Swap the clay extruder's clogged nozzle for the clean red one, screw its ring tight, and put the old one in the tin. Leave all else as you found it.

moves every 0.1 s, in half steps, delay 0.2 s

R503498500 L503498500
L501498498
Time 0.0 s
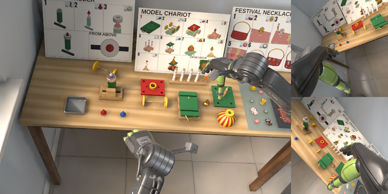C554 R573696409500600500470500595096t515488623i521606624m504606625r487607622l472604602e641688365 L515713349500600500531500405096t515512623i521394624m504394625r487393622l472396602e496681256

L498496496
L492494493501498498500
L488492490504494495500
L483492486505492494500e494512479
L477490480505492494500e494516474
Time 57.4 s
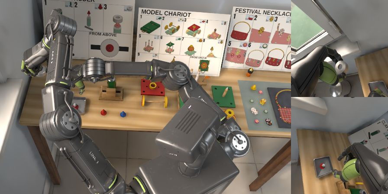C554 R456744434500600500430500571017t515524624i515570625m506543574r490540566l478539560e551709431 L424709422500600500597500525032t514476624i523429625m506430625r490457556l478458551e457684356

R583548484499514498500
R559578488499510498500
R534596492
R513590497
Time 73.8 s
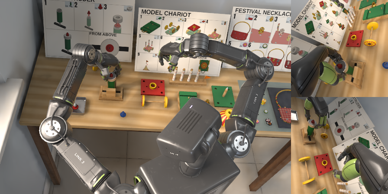C554 R541734459500600500431500572017t515525624i515569625m506544574r491540566l479539559e628716444 L483753457500600500415500447031t515476624i524429625m507430624r490457555l478458551e449728379

L499502496501540502500t501476493i498515496
L498502497500516503500
hold
hold
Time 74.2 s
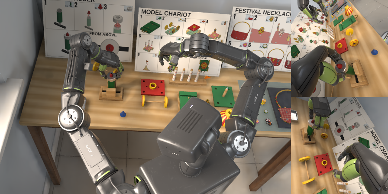C554 R541734459500600500431500572017t515525624i515569625m506544574r491540566l479539559e628716444 L483753457501600501401501485031t515476624i524429625m507430624r490457555l478458551e459727386

L499498498500500500500
hold
hold
hold
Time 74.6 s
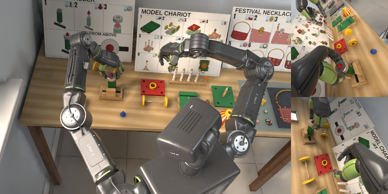C554 R541734459500600500431500572017t515525624i515569625m506544574r491540566l479539559e628716444 L483752457501600501401501486031t515476624i524429625m507430624r490457555l478458551e459727386

Lt501477493
L499500496500494503500t501489498i499507499m500505499
L498502497498488504500t500501500i500499500m500499500
L498502497498470501500t500502500i500497500m500498500
L498500497498450501500t500503500i500496500m500497500
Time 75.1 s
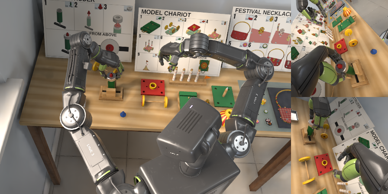C554 R541734459500600500431500572017t515525624i515569625m506544574r491540566l479539559e628716444 L483752457500600501401500483032t515476624i524428625m507430625r490457555l478458551e458727385

L498498494498428501500
L501496494500412500500i500499500m500499500e437496440
L502496496499406498500t501502500i500501500r500501501l500501501
L502494496499404498500m500499500r500501502l501502503
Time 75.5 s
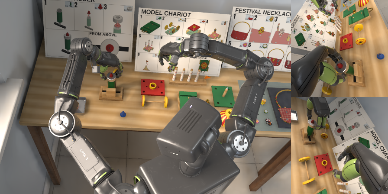C554 R541734459500600500431500572017t515525624i515569625m506544574r491540566l479539559e628716444 L483753457499600500418499443039t514479624i524424625m507427625r490457555l478458551e445729375

L503496498500404500500r500502506l500502505
L502498499502404499500r500501504e498452481
L502498499500402497500l500500502
L502496499499404498500r500500502l501500502
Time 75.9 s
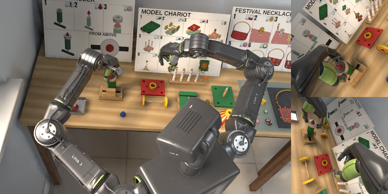C554 R541734459500600500431500572017t515525624i515569625m506544574r491540566l479539559e628716444 L483753456499600500475499403041t515481624i524426625m507426625r490459560l478461555e441721368

L503496498497404500500
L502498499498402501500r500500502
L502498499498402501500r500500502l500500501e566468547
L502498499498402501500l500500501
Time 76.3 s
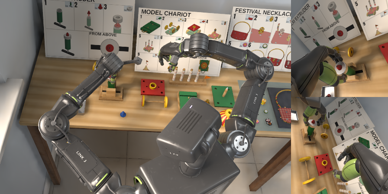C554 R541734459500600500431500572017t515525624i515569625m506544574r491540566l479539559e628716444 L483752456500600500545500411041t515482624i524426625m507426625r490459562l479461557e449712373

L500496497497402500500t500499500r500501501
L500500497497402500500e589486550
L500498497497402500500
L500496497498404501500
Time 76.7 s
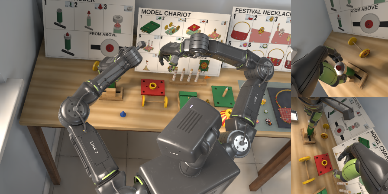C554 R541734459500600500431500572017t515525624i515569625m506544574r491540566l479539559e628716444 L483752457500600500593500463041t515482624i524426625m507426625r490459564l479461558e466708384

L502502496497422500500r500500501e588508536
L502500496497440500500l500500501e583492520
L500494497500466500500
hold
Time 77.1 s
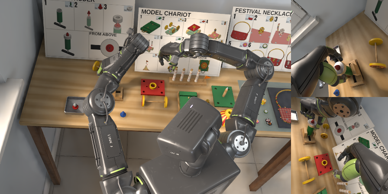C554 R541734460500600500431500572017t515525624i515569625m506544574r491540566l479539559e628716444 L483752457500600499597500526041t515481624i524426625m507426625r490460565l479461558e484708392

Lm499500500
Lm499500501
hold
hold
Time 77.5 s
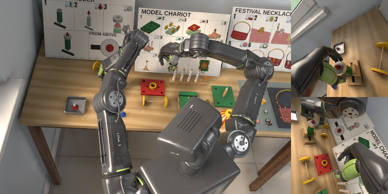C554 R541734459500600500431500572017t515525624i515569625m506544574r491540566l479539559e628715444 L483752457500600500594500535041t515481624i524426625m506425625r490460565l479461559e486709392

Lt500495500i500505500m500505500r500500501
L499498496500506500500
L499498496500516500500i500505500m500501499
L500498497503534500500t500497500i499501500m500503499
L502498496503554500500t501483496i499507498m500509497r500500498l500500499
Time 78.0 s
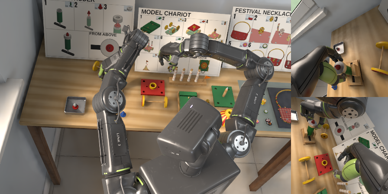C554 R541734459500600500431500572017t515525624i515569625m506544574r491540566l479539559e628715444 L483752456500600499595500532035t515478624i524429625m506428626r490460566l479461559e484708391

L501498494502574499500t501477493i498510497m500513496r500500497l501500497
L501498494502588499500t501480494m500511496
L501498494502592499500t500479494i499510498m500513496r500500497l501499497
L501498494500592500500t500477493i499511497m500513496r500500497
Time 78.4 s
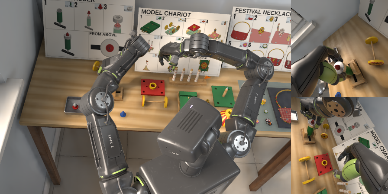C554 R541734459500600500431500572017t515525624i515569625m506544574r491540566l479539559e628715444 L484752456500600500599500487031t516476624i523431625m506428625r491460564l479461557e470702383

L499500496500592500500t500475492i499512497m500514496l500500498
L499500496502592499500t500476493r499500497l500500498
L499500496502592499500t500477493i498510497m500513496l500500498
L498500494502592499500t499480494i498509498m500512496r500499497l500499498
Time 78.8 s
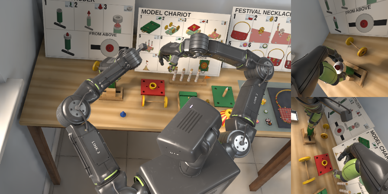C554 R541734459500600500431500572017t515525624i515569625m506544574r491540566l479539559e628716444 L484752456499600499568500427031t516476624i524431625m506429625r491460561l479460555e454705373

L498502494502592499500t499481495i499507499m500511497l500499498
L496502495502590499500t499483496m500510498r500499498
L495502496500590500500t499484496r499499499l500499499
L493502498500590500500t498487497i499506499m500508498
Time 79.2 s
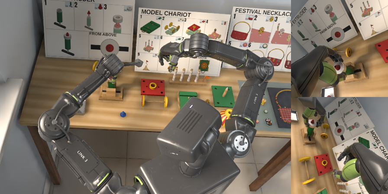C554 R541734459500600500431500572017t515525624i515569625m506544574r491540566l479539559e628716444 L484753455499600500514500401031t516476624i524431625m506429625r490459558l479459552e444712368

L493502498500592497500t498488497i499505499r500499499
L493504498499592498500t498489498i499504499m500507498r500498499
L493504498499592498500t499490498
L496504498499592498500
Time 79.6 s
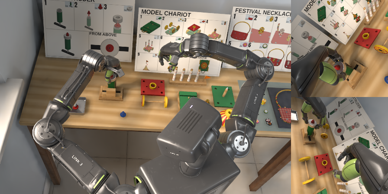C554 R541734459500600500431500572017t515525624i515569625m506544574r491540566l479539559e628716444 L484753455499600500441500419032t516476624i524431625m506428626r490458556l478458551e442725370

L496504498500584500500t499489498
L497504500500570500500t499488497i499505499m500508498
L499504498499548498500
Lt498487497
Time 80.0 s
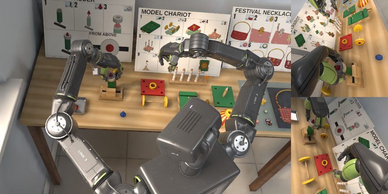C554 R541734459500600500431500572017t515525624i515569625m506544574r491540566l479539559e628716444 L483753455499600501404500470032t516477624i524431625m506428626r490457556l478458551e453727382

L499504498497506500500t498486497i499506499
Lt498485496m500509497
hold
Lt498486497
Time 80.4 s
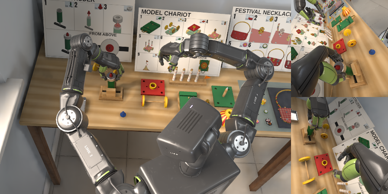C554 R541734459500600500431500572017t515525624i515569625m506544574r491540566l479539559e628716444 L483753455500600501401500486032t516476624i524431625m506428626r490457556l478458551e456727384

L499502498500496500500t499493499i499503499m500505499
L499502498500492500500t500501500i500501500m500500501
L499502498497480500500t500502500i500498500m500498500
L499502498497462500500t500504500i500496500m500496500
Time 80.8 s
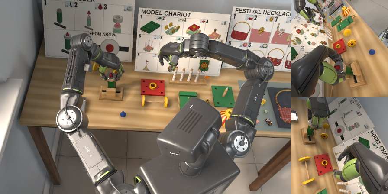C554 R541734459500600500431500572017t515525624i515569625m506544574r491540566l479539559e628716444 L483753455500600501401500484033t516477624i524431625m506428626r490457556l478458551e455727383

L499500498499440498500e447504457
L498498497499418498500t500501500
L499496496499406498500i500498500r500501502l500501501
L502496496500404500500e463468448
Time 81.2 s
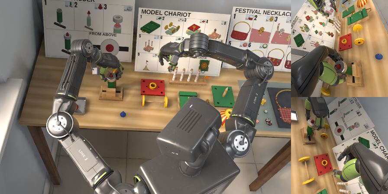C554 R541734459500600500431500572017t515525624i515569625m506544574r491540566l479539559e628716444 L483753455499600500417499444040t515481624i524426625m506424626r490457556l478458551e445728375

L503496498500404500500l500500501
L503496500499404498500t500501500r500501502l500500502
L503496500499404498500m500501499r500502503l500500503
L502498499499404498500r500502504l500500503
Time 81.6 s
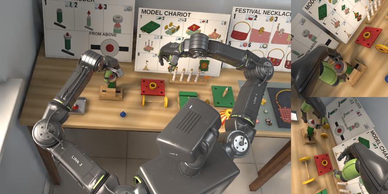C554 R541734459500600500431500572017t515525624i515569625m506544574r491540566l479539559e628716444 L483753455499600500475499403041t515480624i524425625m506424626r490458558l478459553e440719367

L502498499500402500500r500502503l501502504
L500498500500402500500r500501503e552454536
L501496502500402500500l500500502
L500496500499404498500r500500502l500500502
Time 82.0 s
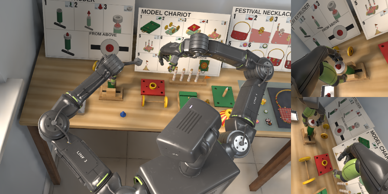C554 R541734459500600500431500572017t515525624i515569625m506544574r491540566l479539559e628716444 L483753456500600500545500411041t515481624i524425625m506425625r490461563l478461557e448710371

L502498499497402500500r500500502
L502498499497404500500e586490553
L502498499497404500500r500499501l501500501
L499496498497402500500r500499501
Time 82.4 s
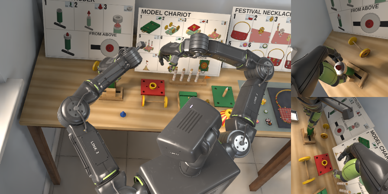C554 R541734459500600500431500572017t515525624i515569625m506544574r491540566l479539559e628716444 L483752456500600501593500463041t515481624i524425625m506425625r490461565l478461559e464706382

L500498497497412500500
L500502497497430500500e581508531
L500500497498454501500e566496517
L500494497501480502500
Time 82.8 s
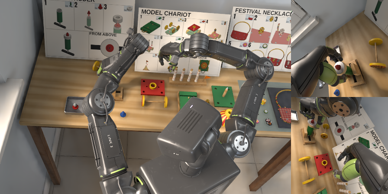C554 R541734459500600500431500572017t515525624i515569625m506544574r491540566l479539559e628716444 L483752456500600499596500527041t515481624i524425625m506425625r490460566l479461560e482709391

hold
hold
hold
L499498498500502500500t500496500i500505500m500505500
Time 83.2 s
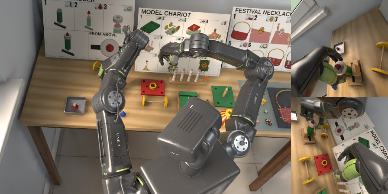C554 R541734459500600500431500572017t515525624i515569625m506544574r491540566l479539559e628715444 L483752456500600500594500535041t515481624i524425625m506425625r490460566l479461560e486708392

L500498497500506500500
L500498497500520500500t500496500i499505500m500501500
L500498497502540499500t499500500i499501500m500501500
L501498494502560499500t500486497i499507498m500507497r500500499l500500498
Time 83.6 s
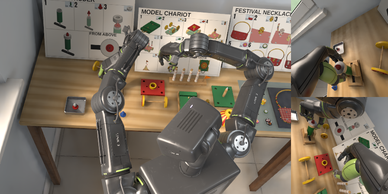C554 R541734459500600500431500572017t515525624i515569625m506544574r491540566l479539559e628716444 L483752456500600500595500532035t516478624i524429626m506427626r490460566l479461560e485708392

L501500494502578499500t502473492i499514496m499515495r500500497
L501500494502588499500t503466488i498517495m499517494l500500497
L501498494502590499500t502468489i498515496m500515495r500500497
L501498494502592499500t501470490i498515496r500500497l501499498
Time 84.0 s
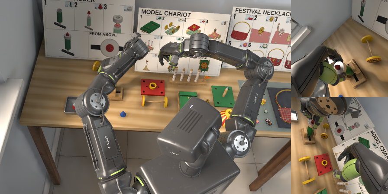C554 R541734459500600500431500572017t515525624i515569625m506544574r491540566l479539559e628716444 L484752456500600500597500475031t516476624i524431625m506429625r490460564l479461558e469703383

L501500494503590500500t500473492i498514497m500513496r500500497l501499498
L498500494503592500500t500478493i499512497m500511496r500500497l501499498
L498500494500592500500t500481495i499510498m500510498r500500497l500500498
L496502495500590500500t499486497i499508498m500507498l500500498
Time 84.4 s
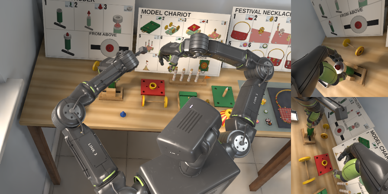C554 R541734459500600500431500572017t515525624i515569625m506544574r491540566l479539559e628716444 L484753456500600500558501419031t516476624i524431625m506429625r490460560l479460555e452705372

L496502495502592499500t499489497i499506498m500507498r500499498l500500498
L496502495502590499500t498491498i499505499m500505499r500499498l500499498
L495502496499590498500i499506499m500506499
L495502496499592498500t499485496i499509498m499509497r499499499
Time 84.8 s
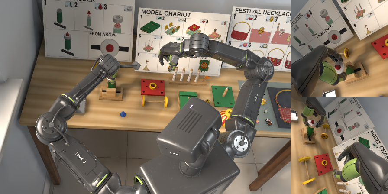C554 R541734459500600500431500572017t515525624i515569625m506544574r491540566l479539559e628716444 L484753455499600500494500400032t516476624i524430625m507428625r490459558l479459552e442715366

L493502498502592499500t500482496i498510498m499511497
L493504498502590499500r500498499
L494504499500592500500t501481495i498510498l500500499
L496504498499594498500t500482496
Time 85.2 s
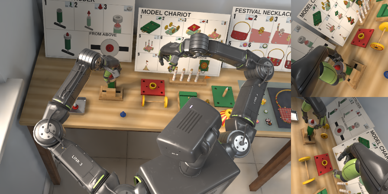C554 R541734459500600500431500572017t515525624i515569625m506544574r491540566l479539559e628716444 L483753455499600501432500426032t515476624i524431625m506429625r490458556l478459552e442725370

L497506500499582498500t500484496i499509498m500509497
L499506498499566498500
L499504498498542501500t499485496i499508498r499500500
L499504498498518501500m500508498
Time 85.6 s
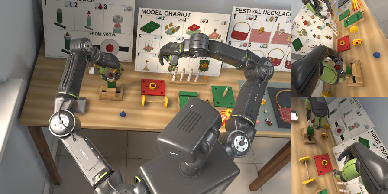C554 R541734459500600500431500572017t515525624i515569625m506544574r491540566l479539559e628716444 L483753455500600501402500478032t516476624i524431625m506429625r490457556l478459551e453728382

Lt499486497
Lt499484496
L499498498500500500500i499509498m500509497
hold
hold
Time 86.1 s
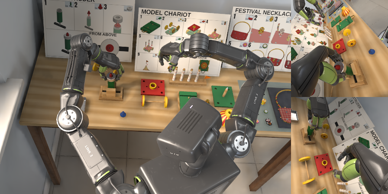C554 R541734459500600500431500572017t515525624i515569625m506544574r491540566l479539559e628716444 L483753455500600501401500486032t516476624i524431625m506429625r490457556l478459551e456727384

hold
hold
L499502498499494498500t499492499i499504499m500505499
L499504498496488498500t500499500i500500501m500501500
L498502497496470498500t500502500i500498500m500498500
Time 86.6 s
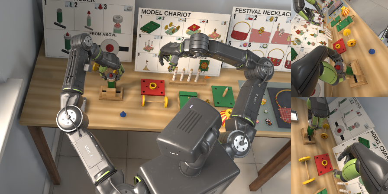C554 R541734459500600500431500572017t515525624i515569625m506544574r491540566l479539559e628716444 L483753455499600502401500486032t516477624i524431625m506429625r490457556l478459551e456727384

L499502498497450500500t500504500i500496500m500496500
L498500497497428500500
L499496496499412498500t500502500e441490439
L500496497500404500500
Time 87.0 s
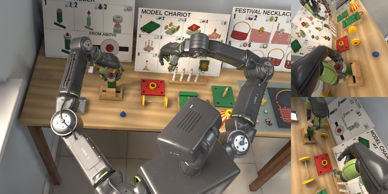C554 R541734460500600500431500572017t515525624i515569625m506544574r491540566l479539559e628716444 L483754455499600500409499459039t515480624i524427626m506425626r490457556l478459551e447729377

L502496499500404500500
L504496499499404498500m500501500
L502498499499404498500
L502498499499402498500i500499500r500501502l500501501
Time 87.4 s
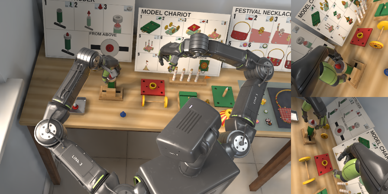C554 R541734459500600500431500572017t515525624i515569625m506544574r491540566l479539559e628716444 L483753455499600500457499410041t515481624i524426626m506424626r490457556l478459551e440722367

L502496499499404498500r500502506l501502505
L502496499500402500500l500501504e545452529
L500498500500402500500
L500496500498404501500r500500502l500500503
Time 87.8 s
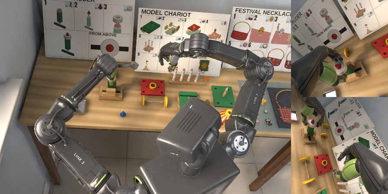C554 R541734459500600500431500572017t515525624i515569625m506544574r491540566l479539559e628716444 L483753455500600500528499404041t515481624i524425626m506425626r490459560l478460554e446712370

L500498500497402500500r500500502l500500503e577478554
L502498499497402500500l501500502
L502498499497402500500r500500502l501500502
L502498499497404500500r500500502e592498551
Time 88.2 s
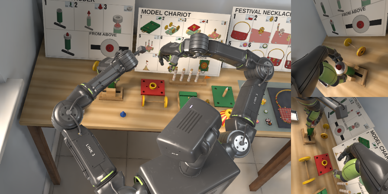C554 R541734459500600500431500572017t515525624i515569625m506544574r491540566l479539559e628716444 L483753456500600500585500447041t515481624i524425626m506425626r490459563l478460557e461707381

L500498497497406500500
L500496497498420501500r500501501l500501501e585512538
L500502497497440500500e577504524
L500498497500466500500
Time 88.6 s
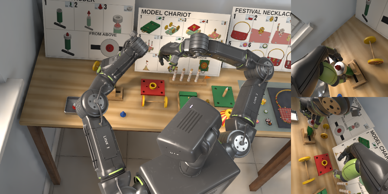C554 R541734459500600500431500572017t515525624i515569625m506544574r491540566l479539559e628716444 L483752456500600500599500514041t515481624i524425626m506425626r490459565l479460559e479709390

hold
hold
hold
Lt500495500i500506499m500506499
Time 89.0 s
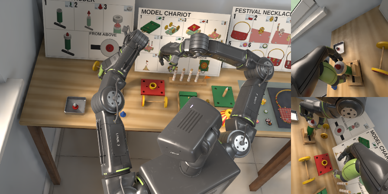C554 R541734459500600500431500572017t515525624i515569625m506544574r491540566l479539559e628715444 L483752456500600500594500535041t515481624i524425626m506425626r490460566l478461560e485708392

L500498497500504500500
L500498497500512500500m500502500
L500498497500530500500t500494499i499502500m500503499
L500498497500548500500t501479494i498509498m500510496r500499498l501499498
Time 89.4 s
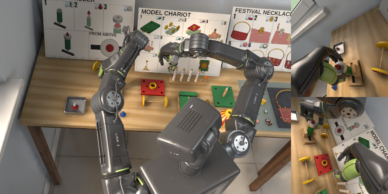C554 R541734459500600500431500572017t515525624i515569625m506544574r491540566l479539559e628716444 L483752456500600500594500533035t515478624i524429625m506428626r490460566l478461560e484708391

L500498497502568499500t502470490i498514496m500516494r500500497l501499497
L501500494502584499500t501479494i499511497m500512496
L501500494502590499500m500512496r500500497l501499497
L501500494502590499500t500478494i499511498m500513496r500500497
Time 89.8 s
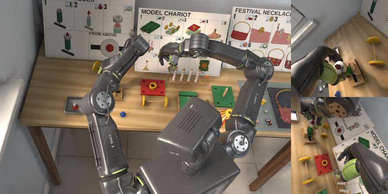C554 R541734459500600500431500572017t515525624i515569625m506544574r491540566l479539559e628716444 L483753456500600500600500491031t516476624i524430625m506429625r490460563l479460557e471703384

L502500496502592499500t500477493l500500498
L502500496502592499500i498512497r500499497l500500498
L501502494502590499500t501478494i498511497l500500498
L501500494502590499500t501480495i499510498m500512497r500499497l500499498
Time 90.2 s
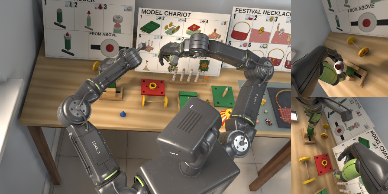C554 R541734459500600500431500572017t515525624i515569625m506544574r491540566l479539559e628716444 L484753456500600500571500430032t516476624i524430625m506428625r490460560l479460555e454705374

L501500494502592499500t501481495i499509498m500511497l500499498
L499502496502592499500t501482495r500499498
L498502494500592500500t501484496i499507498m500510497l500499499
L498502494500590500500t500485496m500509497r500499499
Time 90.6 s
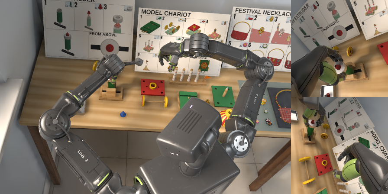C554 R541734459500600500431500572017t515525624i515569625m506544574r491540566l479539559e628716444 L484753455500600500511500401032t515476624i524431625m506429625r490459557l478459552e442714367

L498500497502592499500r500499499
L498500497502594499500t501483496i499508498m500510497
L498502497500592500500t501481495i499509498m500511497
L498502497500592500500t501480495
